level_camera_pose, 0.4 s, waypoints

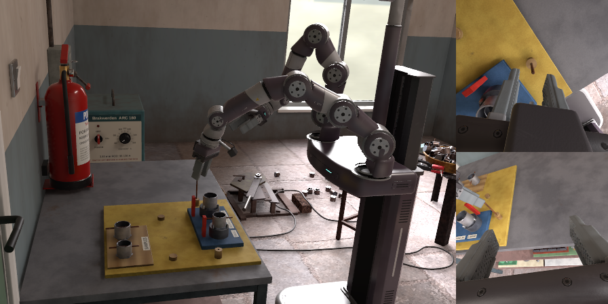R 70 528 1829, -75 52 -40, -37 17 92, 94. L -65 624 1562, -24 96 14, 51 0 86, 34. Base. Camera 760, 2 33 95, 100 -5 0
R517632707425552460463517592094 L484656641476596514551500586034 B500500500

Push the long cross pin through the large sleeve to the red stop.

L482664642476596513551500586034
